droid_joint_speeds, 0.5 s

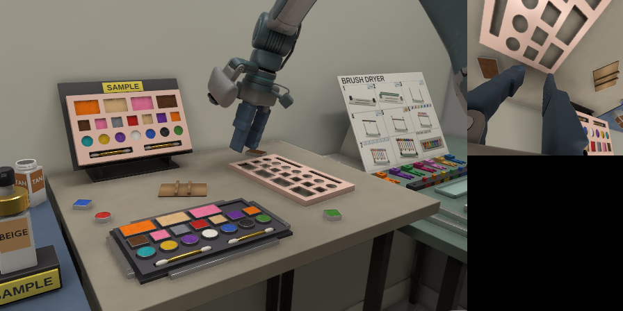R joints 41 40 81 18 56 -44, 565 -378 52, 22 15 -96, 10 98 17, 37. Torso joints 121. Base. Camera 132 315 291, 51 -80 -31, -84 -55 2

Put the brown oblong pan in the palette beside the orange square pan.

[0.12, 0.42, -0.73, -0.03, 0.39, -0.20, 0.60, 0.000, 0.000, 0.000, 0.000]
